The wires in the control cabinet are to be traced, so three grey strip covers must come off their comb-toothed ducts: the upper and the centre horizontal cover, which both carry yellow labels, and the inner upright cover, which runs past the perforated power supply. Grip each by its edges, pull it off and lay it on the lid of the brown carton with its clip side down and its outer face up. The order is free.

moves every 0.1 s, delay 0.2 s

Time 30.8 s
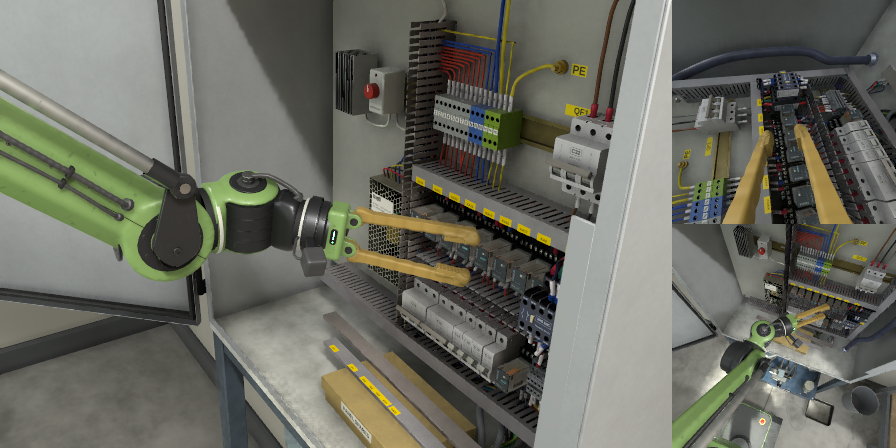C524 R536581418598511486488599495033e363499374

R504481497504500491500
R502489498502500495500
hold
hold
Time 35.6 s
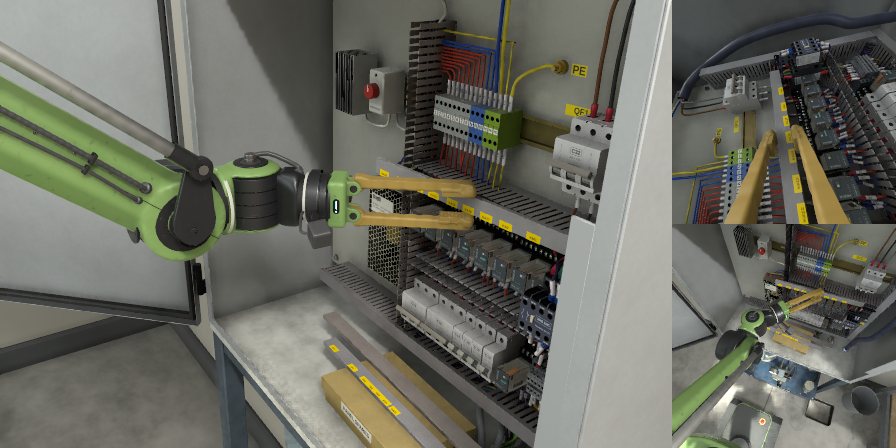C524 R535573432599500486500600501021e366500378

R454504491498500503500
R457511489495501507500
R471520492493501511500
R487525496491502515500
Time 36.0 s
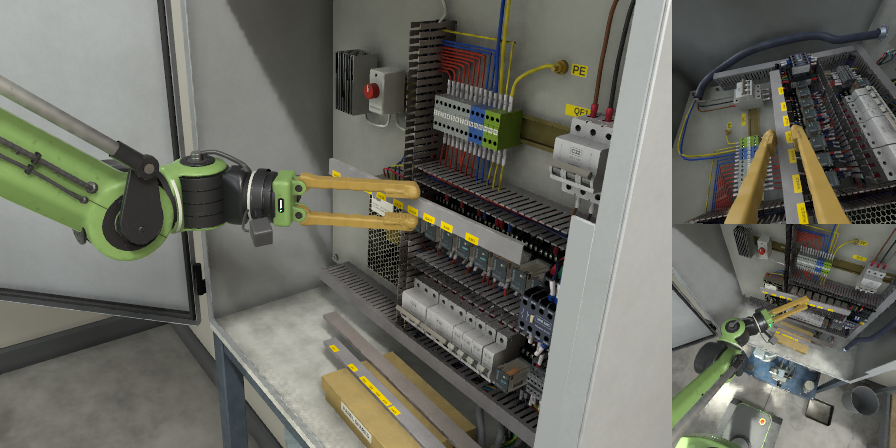C524 R516576431599504486495600497021e353499370

R497528500490502517500
R497528500489502517500
R497529499489501517500
R497529498490501517500
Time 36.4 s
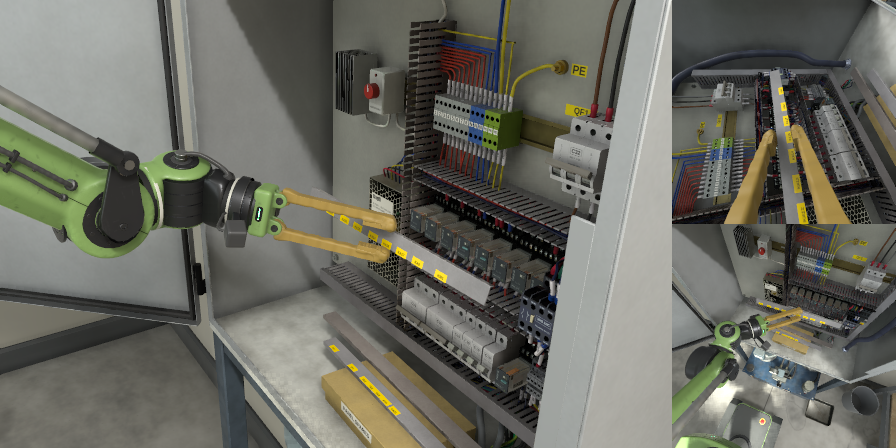C524 R512587430595523482474595484021e352499370

R497528498490502517500
R496527499490502517500
R496528499490502517500
R496528498490502517500
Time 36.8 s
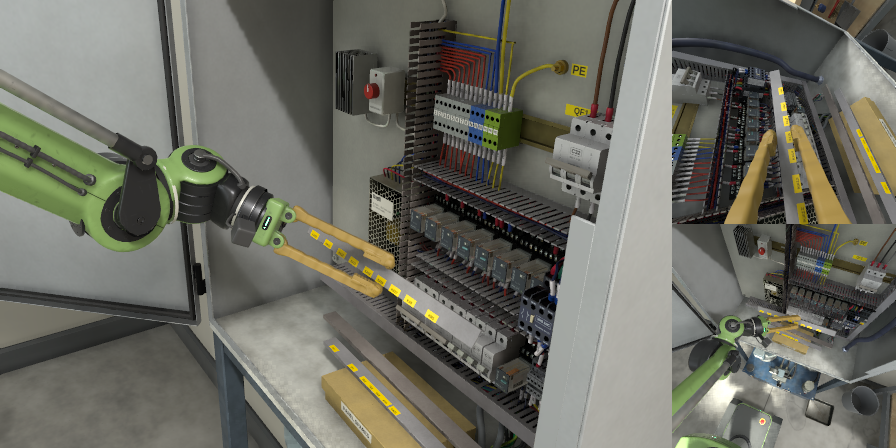C524 R511600430587542475452583471021e357499373

R497528498489502517500
R497527499489502517500
R496527499490502517500
R496526499490502516500
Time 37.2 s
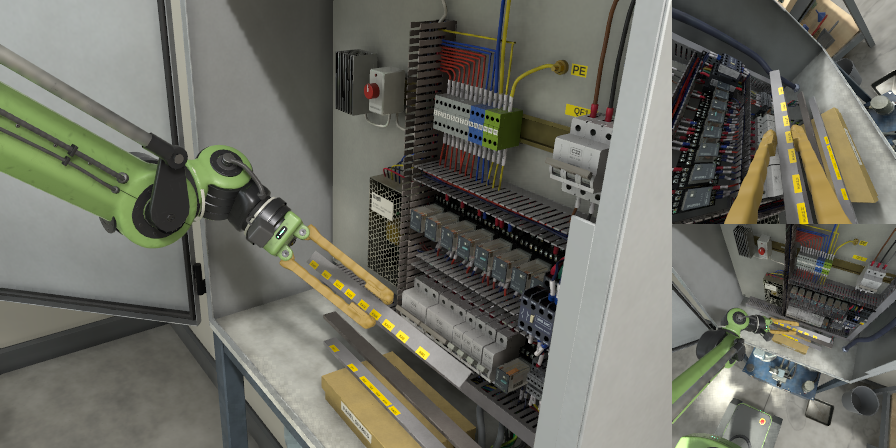C524 R510612430574557465433563461021e365500380

R496526498490502516500
R496527499490502517500
R496528498490502517500
R496530498490501516500
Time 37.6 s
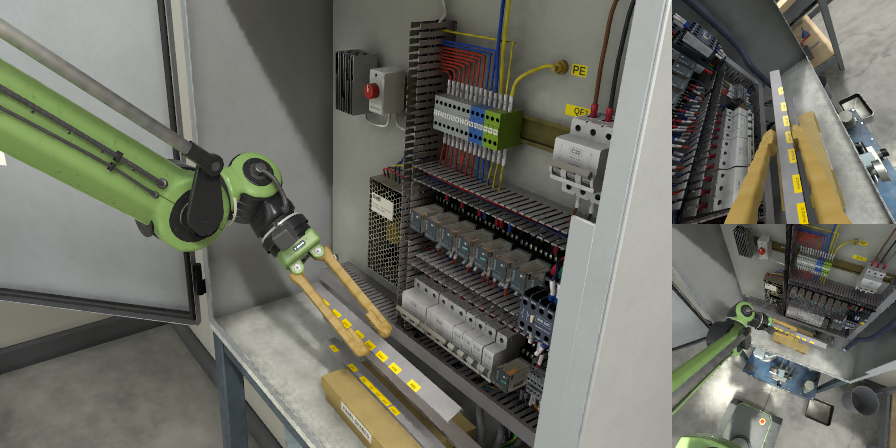C524 R509624429559567455420540455021e375503388

R497534499493501512500
R498537499496501507500
R499532499498501503500
R499524500
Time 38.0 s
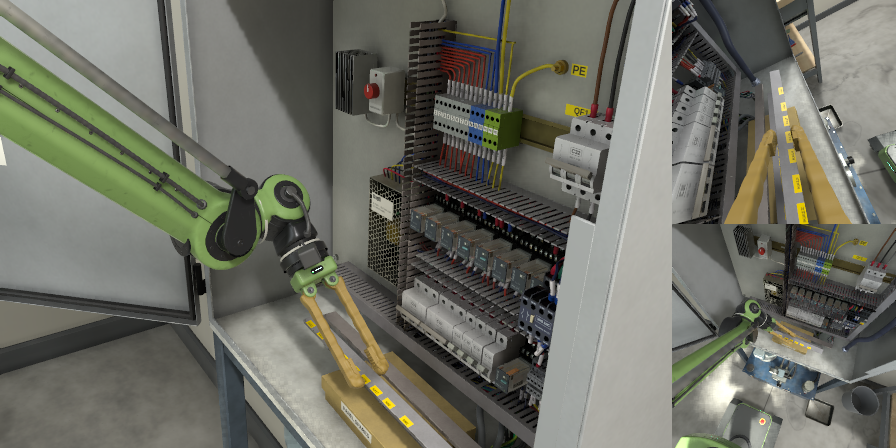C524 R508639429546570446414520453021e388508397

R499512500
hold
hold
hold
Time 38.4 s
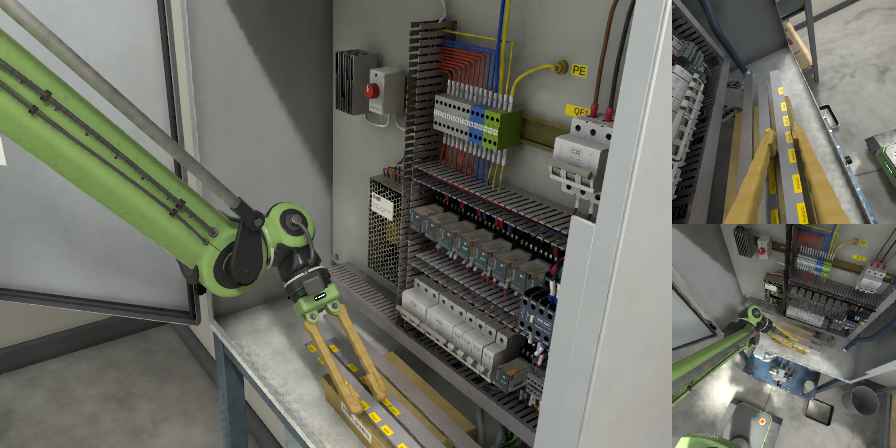C524 R508646429546570446414519453021e392511400

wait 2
R499500500
R498501500
R498501500
R498501500
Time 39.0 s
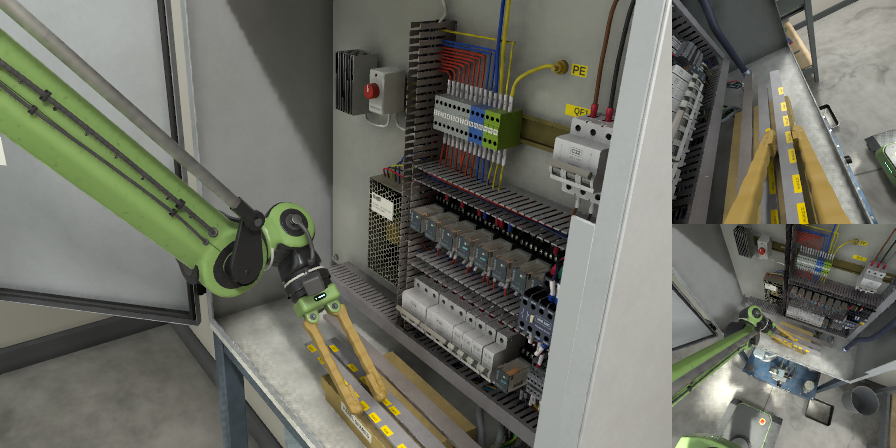C524 R508646429546571446414519453021e392511400

R499502500500501500500
R499503500
R499503500
R499499499
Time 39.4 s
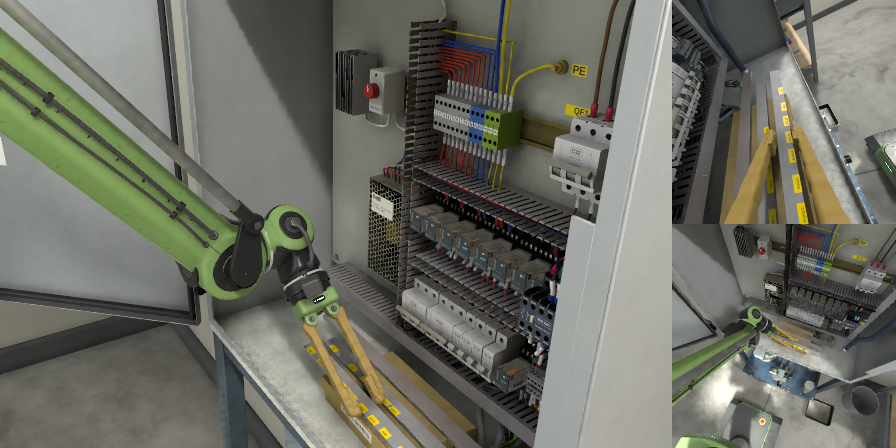C524 R507648429545570445414519454021e393512401

hold
hold
hold
R500499500
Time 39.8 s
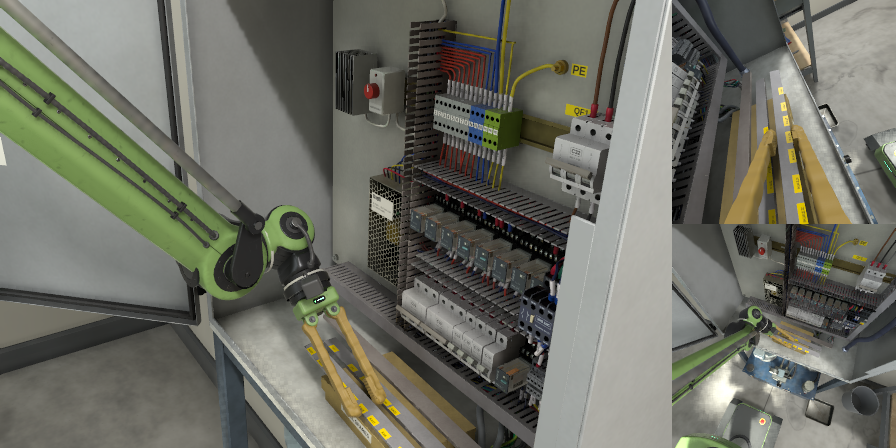C524 R507648429545571445414519454021e393511401

hold
R500499500501500500510
R499498500501500500508
hold
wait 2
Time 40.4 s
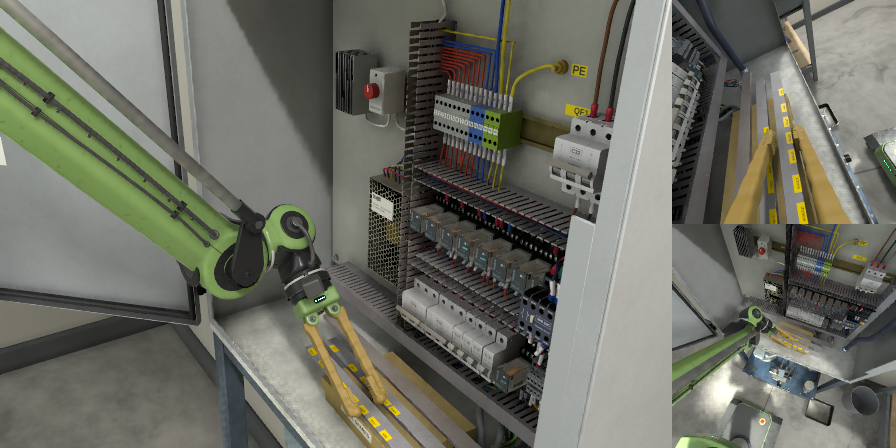C524 R507647429545571446413519454030e392511401

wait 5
R500499500
hold
hold
R499499499
hold
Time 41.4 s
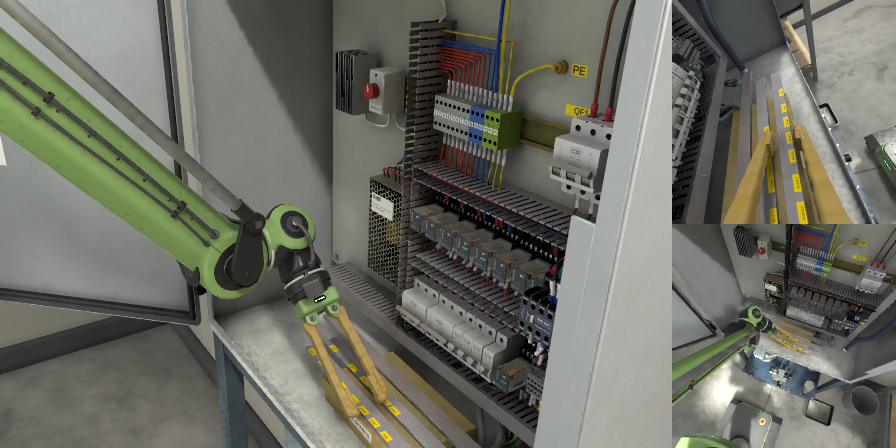C524 R507648429545571446413519454030e393511401

R498494500
R497486501500499500510
R493478498502498499500
R488472494505496499523
R482468490508494499500
R478467488509493499500
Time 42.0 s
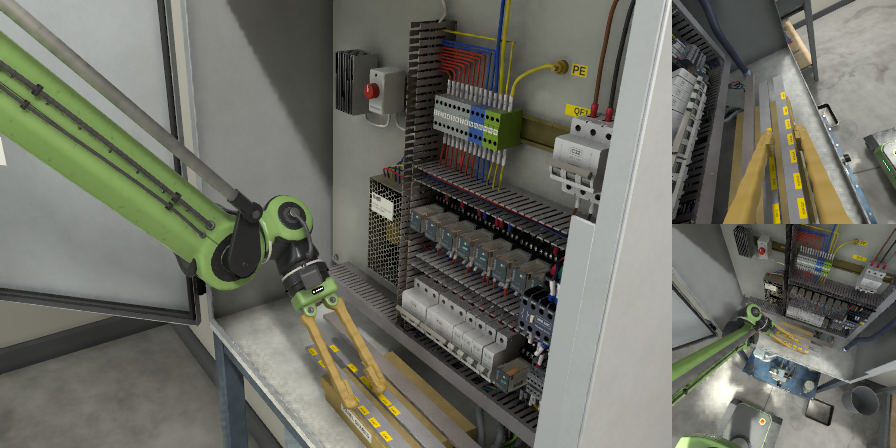C524 R506642429546572448414521453033e385507395

R474469487510493498522
R470473487510493498500
R468476488510493498523
R468478488509493499500
